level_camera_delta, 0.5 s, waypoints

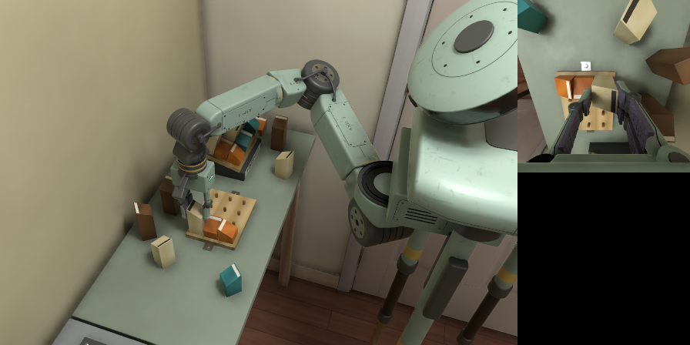R -133 846 751, -1 100 0, -95 0 31, 36. Base. Camera 932, 1 69 72, 100 -2 0

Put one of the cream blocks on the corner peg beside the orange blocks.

R500500500500500500510 B500500500
